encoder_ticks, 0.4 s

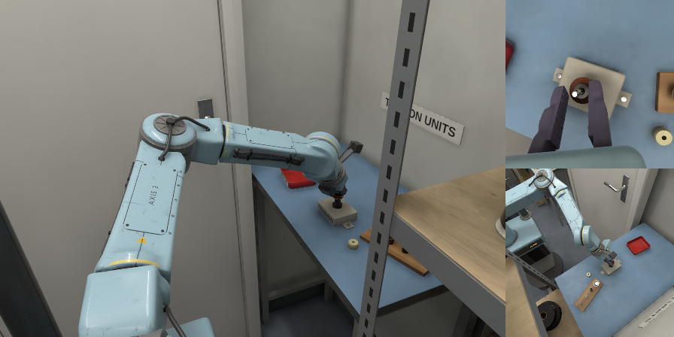R joints -78 76 -72 90 94 52 113, 595 438 87, 55 31 -78, 48 -88 -1, 24. Torso joints 524. Camera 126 -249 609, 28 83 -49, 94 -35 -5
1156,2911,1226,3073,3113,2641,3330,24,524

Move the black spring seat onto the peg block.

1160,2914,1228,3065,3113,2638,3336,24,524
